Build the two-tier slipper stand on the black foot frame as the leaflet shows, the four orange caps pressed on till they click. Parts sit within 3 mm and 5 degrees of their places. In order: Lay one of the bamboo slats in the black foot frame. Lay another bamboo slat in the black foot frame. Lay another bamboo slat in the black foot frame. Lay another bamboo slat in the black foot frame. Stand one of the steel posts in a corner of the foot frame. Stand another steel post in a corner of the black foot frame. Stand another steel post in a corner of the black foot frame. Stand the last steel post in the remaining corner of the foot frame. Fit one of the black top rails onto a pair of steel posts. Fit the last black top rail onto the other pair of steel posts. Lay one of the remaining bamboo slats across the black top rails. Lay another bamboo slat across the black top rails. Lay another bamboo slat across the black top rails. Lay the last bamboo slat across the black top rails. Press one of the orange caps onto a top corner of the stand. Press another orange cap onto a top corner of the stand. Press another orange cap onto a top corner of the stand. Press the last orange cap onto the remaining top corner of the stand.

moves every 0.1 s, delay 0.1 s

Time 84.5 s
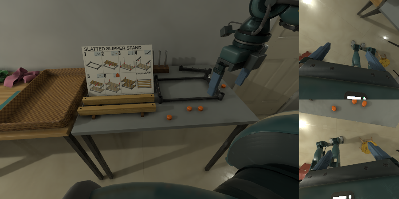C542 R560561329500600500591500542110e620519285 L389570279500600500590500543110e370527207

hold
R500497500 L500497500
R500491500e500491500 L500491500e500491500
R500483500e500482500 L500483500e500482500
R500476500e500476500 L500476500e500476500
R500472500e499476500 L500472500e500476501
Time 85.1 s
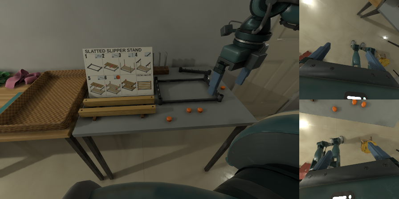C542 R560560329500600501591500542110e619519285 L389569279500600500590500543110e370527207

R500475500e500478500 L500475500e500478501
R500478500e500479500 L500478500e500479500
R500481500e500480500 L500481500e500480500
R500481500e500480500 L500481500e500480500
R500486500e501481500 L500486500e500481499
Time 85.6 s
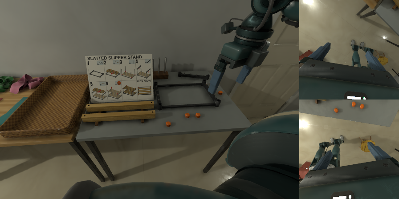C542 R560559329500600500591500542110e619519285 L389568279500600500590500543110e370526207

hold
hold
hold
hold
hold
L500499500
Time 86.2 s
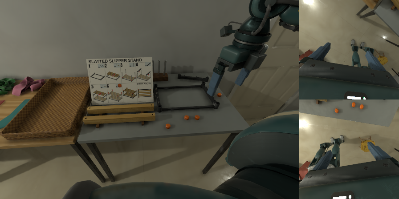C542 R560561329500600501591500542110e620519285 L389570279500600500590500543110e370527207

B500498504
B501494511
B502489519
B503484526
B504480533
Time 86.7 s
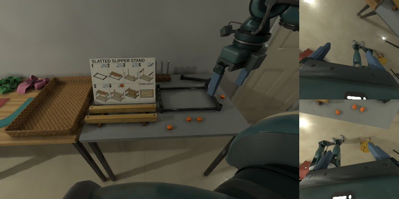C542 R560561330500600501591500542110e620519285 L389570279500600500590500543110e370527207

B504476539
B505473545
B506470551
B507468556
B507465559
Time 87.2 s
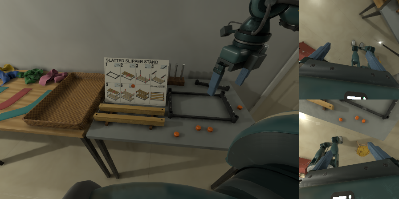C542 R560561329500600500591500542110e619519282 L389569279500600500590500543110e368527209

B508463562
B508462565
B509461566
B509461567
B509461567
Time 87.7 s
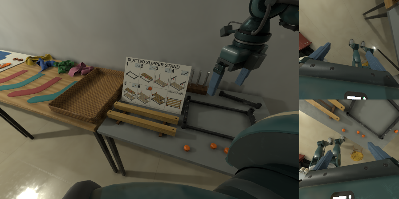C542 R560561330500600500591500542110e620519285 L389569279500600500590500543110e370527207

B508462566
B508463564
B508464561
B507466557
B506468553
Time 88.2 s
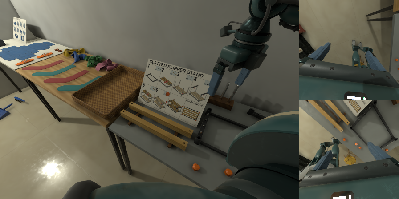C542 R560561329500600500591500542110e619519285 L389569279500600500590500543110e370527207

B505472548
B505475542
B504479536
B503483530
B502487523
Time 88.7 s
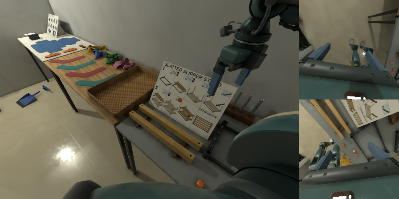C542 R560561329500600500591500542110e619519285 L389569279500600500590500543110e370527207

B502491515
B501496507
hold
hold
hold
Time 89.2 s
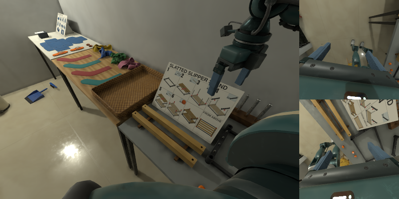C542 R560561330500600500591500542110e620519285 L389569279500600500590500543110e370527207

hold
R498512502500498500460
R495525503500496500460
R493539505500495500460
R491548507500494500460
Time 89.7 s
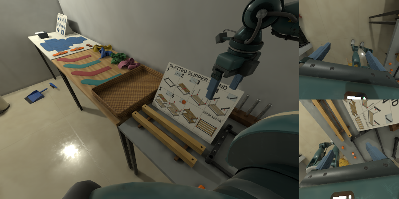C542 R558570331500600501589500546090e620523288 L389569279500600500590500543110e370527207

R490554508500492500460
R489555508500491500465
R489555508500490500500
R489555508500490500500
R489555508500490500500
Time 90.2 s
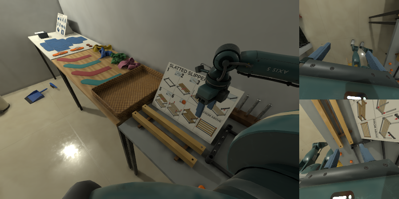C542 R553599335500600500580500559052e617544297 L389569279500600500590500543110e370527207

R489554507501490501500
R490552507501491501500
R492547506501493500500
R494537504500495500500
R497525502
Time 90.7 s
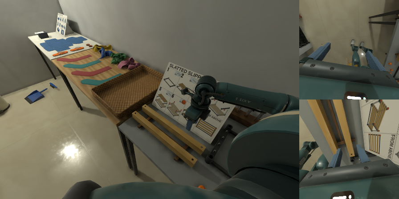C542 R548624338500600500571500570046e612565298 L389569279500600500590500543110e370527207

R499515501
R500509500
R500504500
hold
hold
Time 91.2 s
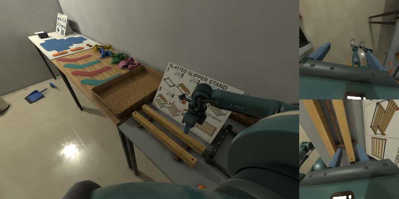C542 R548629338500600500571500571046e612567298 L389569279500600500590500543110e370527207

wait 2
R498510501
R496520501
R495526501
R496526500500501500500
R497524500
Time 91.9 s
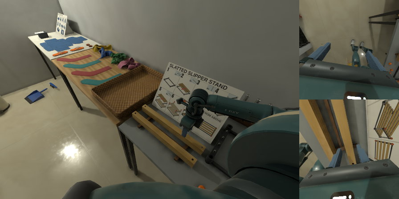C542 R547640339500600500571500570046e609573298 L389569279500600500590500543110e370527207

R499519500
R500511501
R500504500
hold
R500499500501500500470
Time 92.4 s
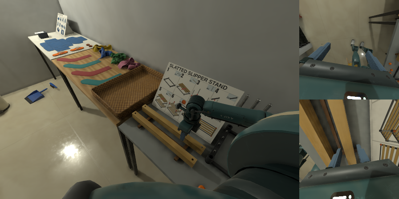C542 R546644339500600500571500570046e608575297 L389569279500600500590500543110e370527207

R500500500
R500500500500500500500
hold
hold
hold
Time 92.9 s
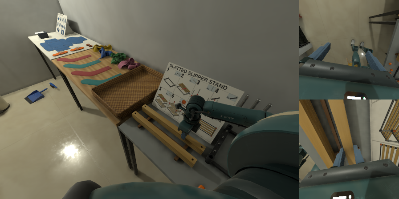C542 R546644339500600500571500570027e608575297 L389569279500600500590500543110e370527207

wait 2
R500488500
R500476499
R500461498500503500500e506485503
R500453495500506500500e507482503
R500446492500511500500
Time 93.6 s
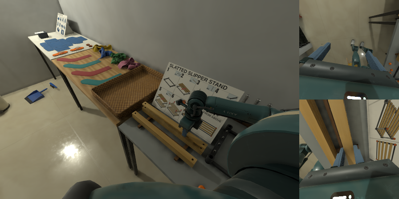C542 R546632338500600500573500568027e610569298 L389569279500600500590500543110e370527207

R500445490500515500500
R501448489500518500500
R502452489500519500500
R503457490499519500500
R503460491499519500500
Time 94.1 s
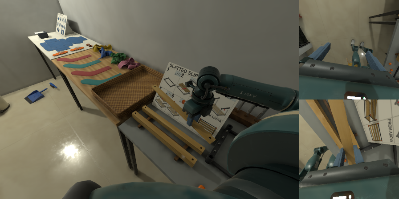C542 R547605333500600501590500544027e614557299 L389569279500600500590500543110e370527207

R504465492500519500500
R506468493500519500500
R507471494500519500500
R507473494500519500500
R508475495500519500500
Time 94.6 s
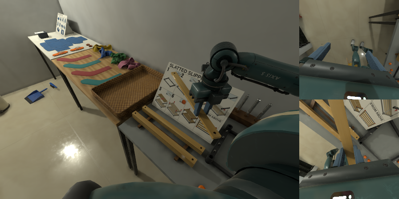C542 R549588329500600500599500511027e617546298 L389569279500600500590500543110e370527207

R509478496500520500500
R510481496500520500500e506460484
R510483497500520500500e504464483
R511485498500519500500
R512488498500519500500
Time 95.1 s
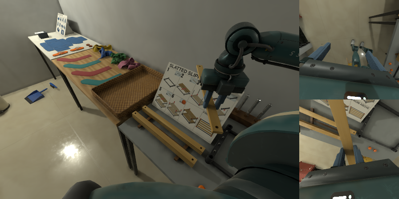C542 R554577327500600500597500475027e620527289 L389569279500600500590500543110e370527207

R513490498501519500500
R513492499501519499500
R513495499500519499500
R513498499500518500500
R511499499501514500500
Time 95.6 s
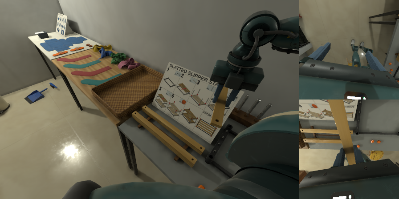C542 R561573326500600500583500444027e621516279 L389569279500600500590500543110e370527207

R508500499501510500500
hold
hold
hold
R504501500500504499500
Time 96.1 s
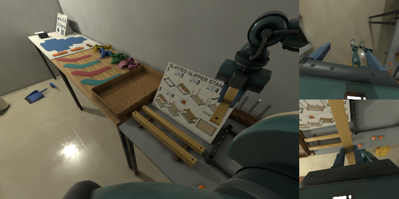C542 R564573326500600501575500434027e621514276 L389569279500600500590500543110e370527207

R507502499500509499500
R511504499500514500500
R514506498500517500500
R516509498500519500500
R516512498500520500500
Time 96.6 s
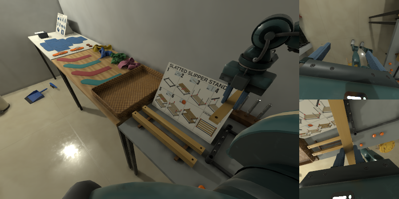C542 R569575325500600500560500420027e620510271 L389569279500600500590500543110e370527207

R516515497500520500500
R516517496501520499500
R516518495501520499500
R516520495500520500500
R515522494500519500500
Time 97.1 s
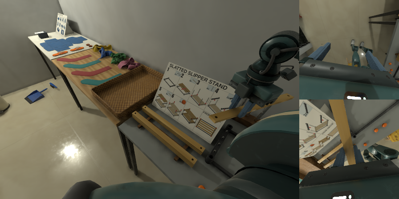C542 R578585323500600500524500403027e619506265 L389569279500600500590500543110e370527207

R515524493500519499500
R514526492500520499500
R514527491500520500500
R514528489500520500500
R513529488500519500500
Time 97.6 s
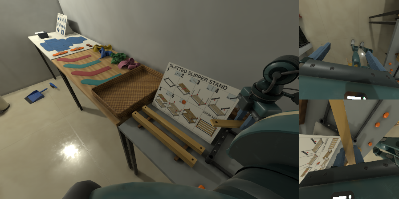C542 R585598319500600500492500400027e618504264 L389569279500600500590500543110e370527207

R512531487500519499500
R511532486500520499500
R510532485500520499500
R509533484500520500500
R508534482500520500500
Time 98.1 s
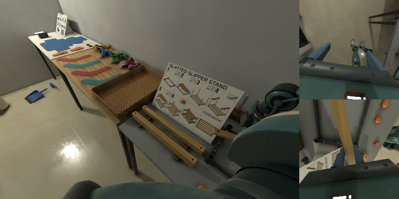C542 R591614312500600500458500409027e618506268 L389569279500600500590500543110e370527207

R508534481500519500500
R506532482500517500500
R505529484500515499500
R503523489500511499500
R501518494
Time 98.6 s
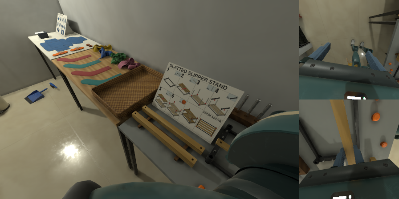C542 R594632303500600501432501426027e621513274 L389569279500600500590500543110e370527207

R500513498499502500500
R501509499
R501504499500501500500
R501501498
hold
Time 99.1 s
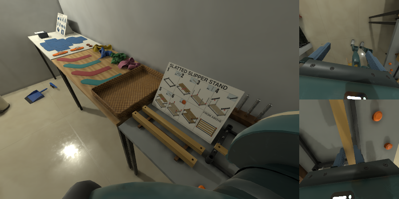C542 R594636303501600501430501428027e622517276 L389569279500600500590500543110e370527207

hold
hold
R502510500498502498500
R502519502497502496500
R502521501497502496500
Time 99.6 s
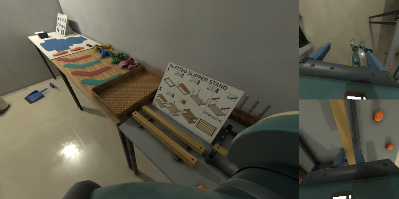C542 R594640303503600498430501429027e622521279 L389570279500600500590500543110e370527207

R501517500
R501514499
R502513498
hold
hold
